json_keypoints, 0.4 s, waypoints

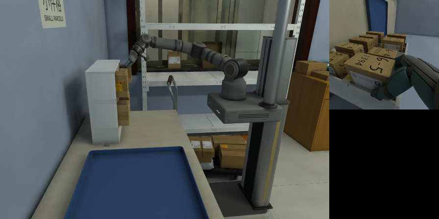R 659 -82 289, 72 -1 -69, 1 100 0, 47, tips 12 10 104, 18 69 105, 3 70 105. Base. Camera 584 1210 527, -11 -93 -34, -99 12 1
{"arm": {"points": [572.4, -81.4, 371.7, 658.5, -116.0, 288.6, 659.2, -48.9, 288.5], "thumb": [12.4, 9.9, 104.5], "index": [17.7, 69.4, 105.4], "middle": [3.1, 69.9, 105.4]}, "base": [0.0, 0.0, 0.000]}

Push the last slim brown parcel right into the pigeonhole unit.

{"arm": {"points": [561.7, -79.5, 372.3, 647.7, -119.1, 289.9, 649.4, -45.9, 289.0], "thumb": [12.4, 6.6, 104.4], "index": [17.7, 72.0, 105.4], "middle": [3.2, 72.7, 105.4]}, "base": [0.0, 0.5, 0.000]}
